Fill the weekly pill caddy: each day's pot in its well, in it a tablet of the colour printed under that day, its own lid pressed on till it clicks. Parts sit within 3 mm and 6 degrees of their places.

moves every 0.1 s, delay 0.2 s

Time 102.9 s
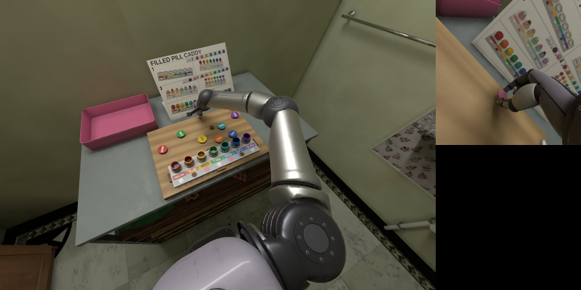C555 R476634385499600502458498591009t513524605i513554606m506537560r492534553e544568319 E474555

R535472443500504500500e560488477
R536476440
R537479439499504500500
R537482439499504499500
R537485439499504499500
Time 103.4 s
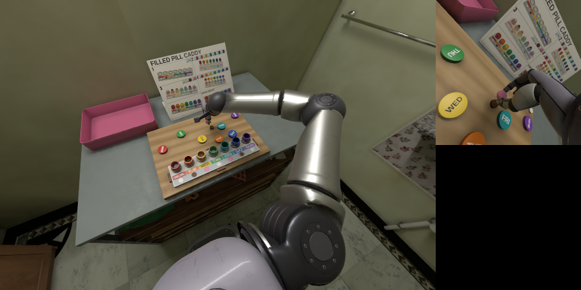C555 R490624364499600502462497592009t513524605i513554606m506537559r492534553e566562310 E474555

R536490441500503499500
R533497445500503500500
R527506455
R519513467499502500500
R511516480
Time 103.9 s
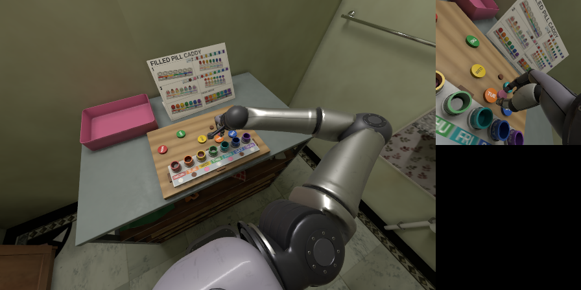C555 R503621343499600503466497594009t513524605i513554606m506537559r492534553e583568297 E474555

R505514490
R501510496
R500505498
hold
hold
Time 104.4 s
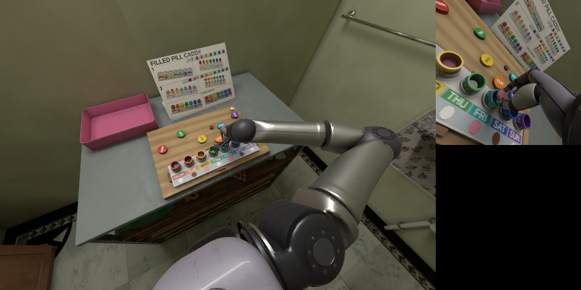C555 R506626338499600502467498594009t513524605i513554606m506537559r492534553e586571294 E474555

hold
R499501500
R499503500
R499504500
R499503500
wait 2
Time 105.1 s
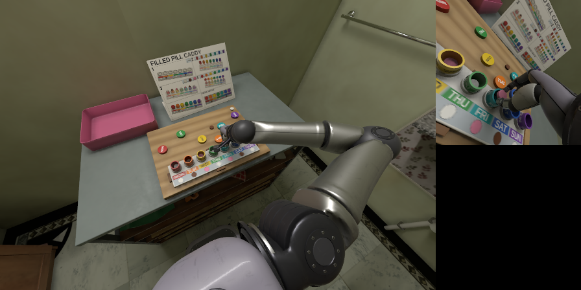C555 R506627338499600501467498594009t513524605i513554606m506537559r492534553e586571294 E474555

hold
Rt501504499i501497499r500500499
R499499500t500501500i500499500
R499494501t500499500i500501500r500500501
R497489504t500498500i500502500r500500501
R493486514t500496500i500503500
R487487526t500495500i500504500
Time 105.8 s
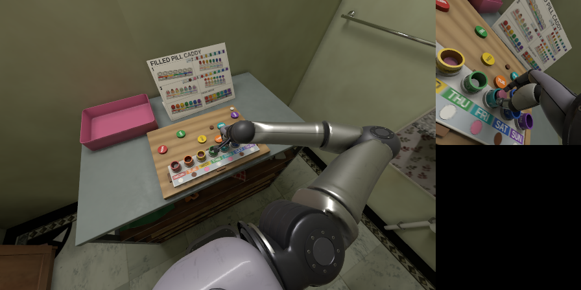C555 R506627338499600501467498594010t513523605i513555606m506537559r492534553e586570294 E474555

R481492540500499499500t500490500i500509500m500500501r500500501
R476498549t500493499m500500502e469485529
R474505555r500500501
R473511556501499500500m499500502r500500501
R475516553
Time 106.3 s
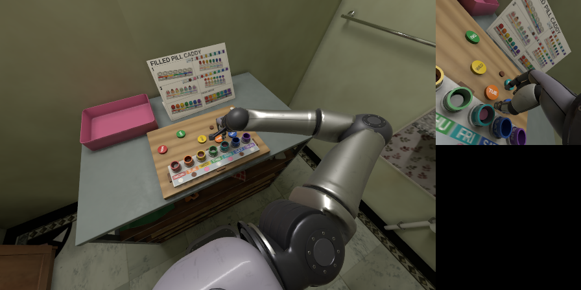C555 R501623351500600501467499594024t512514605i513564606m506537561r492534554e577565303 E474555

R477520547501498501500
R482523536
R488524526
R493521514
R497515507
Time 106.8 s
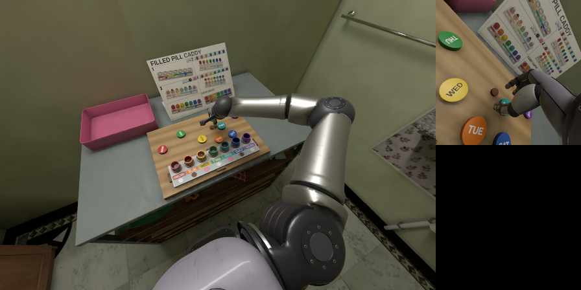C555 R492630369499600501465499594025t512514604i513565606m505537562r492534555e563564312 E474555

R499509502
hold
hold
hold
hold
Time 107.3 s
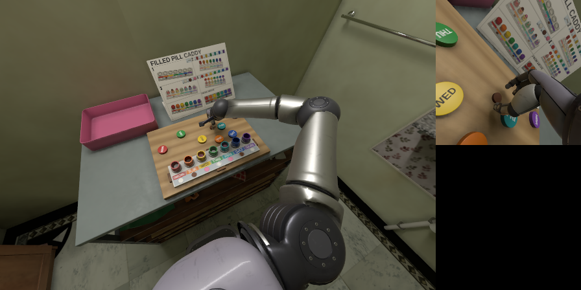C555 R491636372499600502465498594025t512514604i513565606m505537562r492534555e561566313 E474555

R500504498t500505500i500494499
R500509498
R500512498t500505500
R500511498t500504500i500496500
Rt500504500
Ri500497500
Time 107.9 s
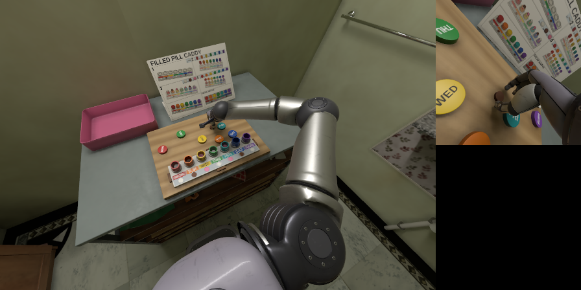C555 R491639372499600502465498594017t513519604i513559605m505537562r492534555e560567314 E474555

R499501499t500504500i500496500
Rt500504500
Rt500504500i500497500
R499499499t500504500i500496500
R500496499t500501500i499500500
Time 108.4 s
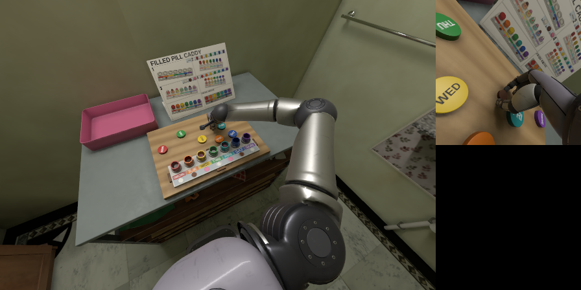C555 R491640372499600502465498594010t513523604i513555605m505537562r492534555e560567314 E474555

R501491498t500502499i500498499m500500499r500500499
R507482492500501500500t500504499i500496499m500500498r500500498
R514474484500502500500e523496488
R525468473500504500500m500500498
R534466464500505499500
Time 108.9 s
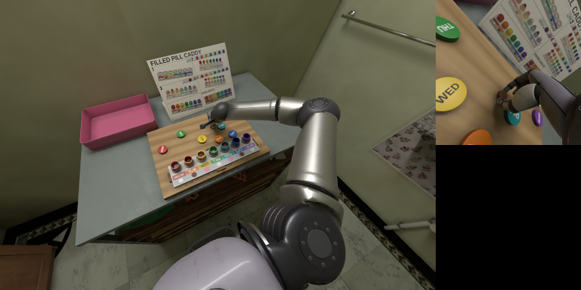C555 R493636370499600502466498594009t513524604i513554605m505537561r492534554e563566312 E474555

R542467457500506500500r500501499
R545470453500506500500
R545477452500506500500
R543484454500506499500
R536495461
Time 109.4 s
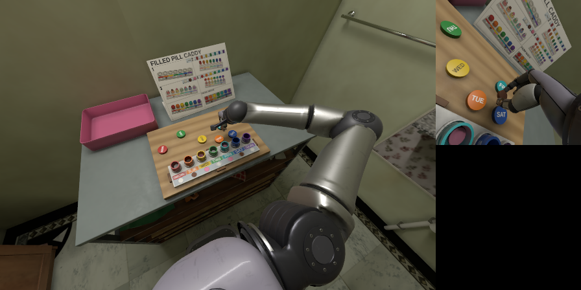C555 R508624355499600502473498596009t512524604i513554605m505537560r492535552e582568298 E474555

R527505470499504499500
R516511481
R508512490
hold
R500504499500500500500
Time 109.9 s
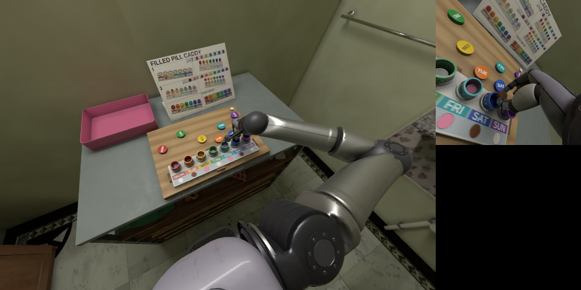C555 R518625344500600502477498597009t512524604i513554605m505537560r492535552e592575287 E474555

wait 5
R499500500
hold
hold
R499502500
R499503499
R499504499
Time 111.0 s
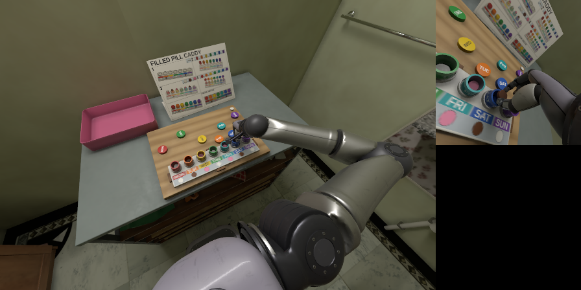C555 R519626344500600502477498597009t512524604i513554605m505537560r492535552e592575286 E474555

R499503499
hold
hold
hold
Rt500502500i501498500
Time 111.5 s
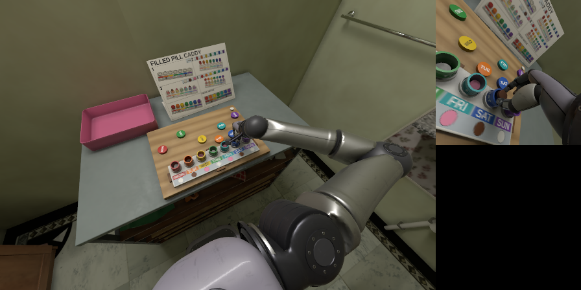C555 R519627344500600502477498597009t512524604i513554605m505537560r492535552e592575286 E474555

Rt500501500i500499500
Rt500499500i500501500
Rt500498500i499502500
Rt500497500i500504500
Rt500496500i500505500
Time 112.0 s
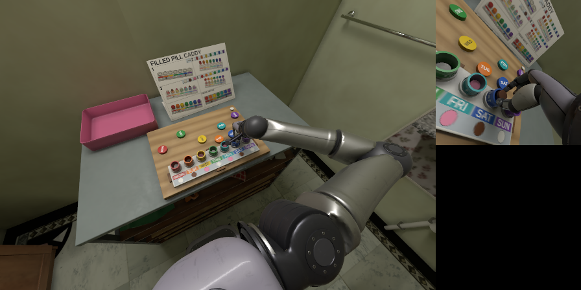C555 R519627344500600502477498597011t512523605i513555606m505537560r492535552e592575286 E474555

Rt500491500i500508500m500500501r500500501
Rm500500502r500499502
hold
Ri500502500r500499502
Rm500500501
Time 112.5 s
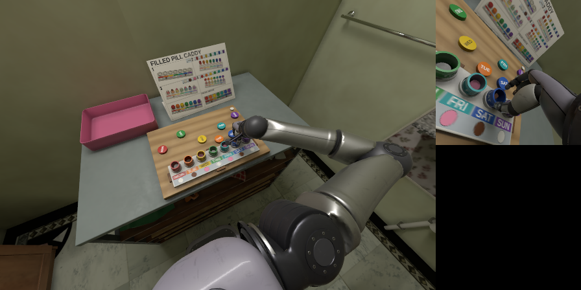C555 R519627344500600502477498597024t512514605i513564606m505537561r492534554e592575286 E474555

Rr500500501
R500499500
R500495502
R499490506500502500500
R499486519500505500500
R499485532500509500500
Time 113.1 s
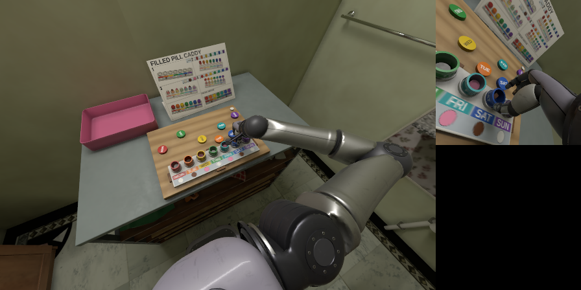C555 R519626345500600502478498597025t512513605i513565606m505537562r492534555e592575286 E474555

R499487548500512500500
R499491559500515500500
R498495566500517500500
R498499569501518500500e460481538
R498502570501518500500e455486538
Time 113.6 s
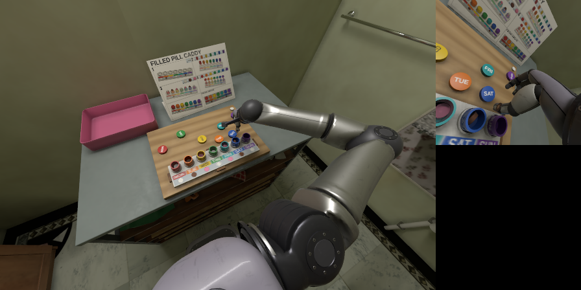C555 R519622362500600501493499600025t512513605i513565606m505537562r492534555e584568297 E474555

R499505570501518500500e452491536
R499508569501518500500e448497535
R499512568501518500500
R499516564501517500500
R499520557501515499500
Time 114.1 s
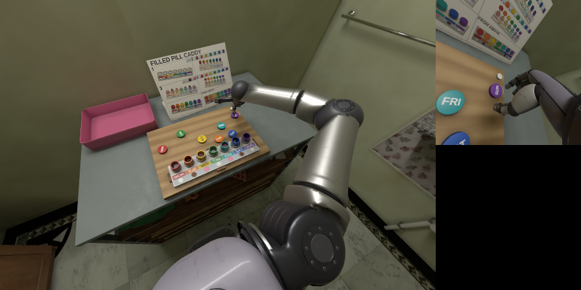C555 R519625392500600501520499598025t512513605i513565606m505537562r492534555e565564311 E474555

R499523544501511500500
R499524531501508500500
R500522517
R500517508
hold
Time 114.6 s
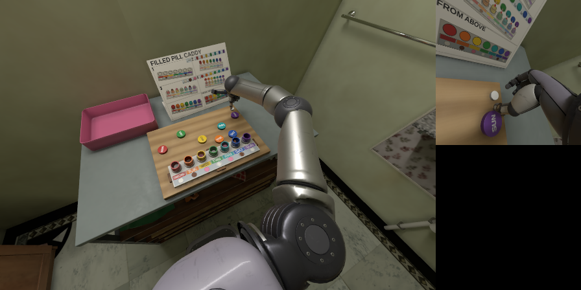C555 R519633407500600501532499595025t512513605i513565606m505537562r492534555e546570318 E474555

hold
hold
hold
hold
hold
hold
